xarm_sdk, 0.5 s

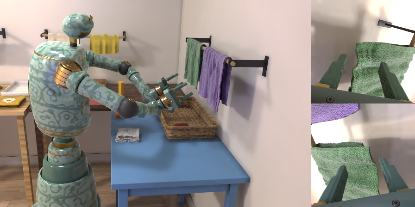R 678 -135 275, 85 -1 53, 53 1 -85, 55. L 682 91 272, 85 0 53, -53 1 85, 55. Base. Camera 253 -1606 715, 16 93 -33, 99 -16 4
right.set_servo_cartesian([677.8, -134.5, 275.3, -57.8, 0.7, -90.4])
right.set_gripper_position(425)
left.set_servo_cartesian([682.3, 91.2, 271.6, 58.0, 0.2, 89.7])
left.set_gripper_position(425)
base.move(0.0, 0.0, 0.0)

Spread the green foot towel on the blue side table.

right.set_servo_cartesian([705.4, -136.3, 282.9, -58.2, 0.7, -90.4])
left.set_servo_cartesian([710.5, 90.9, 279.5, 58.3, 0.2, 89.6])
base.move(0.0, 0.2, 0.0)
